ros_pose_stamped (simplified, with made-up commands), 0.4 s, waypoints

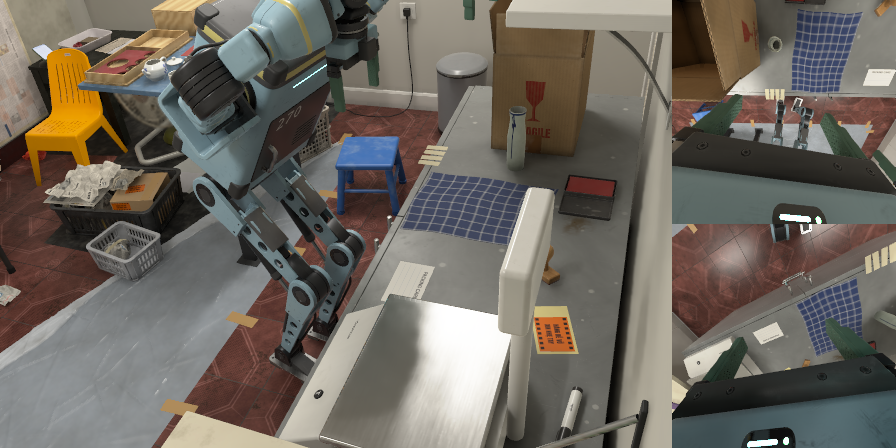R 403 -154 348, 0 0 -100, 0 100 0, 110. L 510 182 420, 0 0 -100, 0 -100 0, 110. Base. Camera 1117 -1126 921, -52 62 -59, 81 57 -12
right_pose: {position: {x: 0.4028, y: -0.1542, z: 0.3480}, orientation: {x: -0.001, y: -1.000, z: 0.000, w: 0.000}}
right_gripper: {position: 0.1100}
left_pose: {position: {x: 0.5104, y: 0.1819, z: 0.4196}, orientation: {x: 1.000, y: 0.000, z: 0.001, w: 0.001}}
left_gripper: {position: 0.1100}
base: {forward: 0.0000, left: 0.0000, turn_left: 0.000}

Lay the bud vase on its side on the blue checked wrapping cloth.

right_pose: {position: {x: 0.4033, y: -0.1552, z: 0.3477}, orientation: {x: -0.001, y: -1.000, z: -0.001, w: 0.000}}
left_pose: {position: {x: 0.5109, y: 0.1808, z: 0.4195}, orientation: {x: 1.000, y: 0.000, z: 0.000, w: 0.000}}
base: {forward: 0.0177, left: -0.0616, turn_left: 0.172}
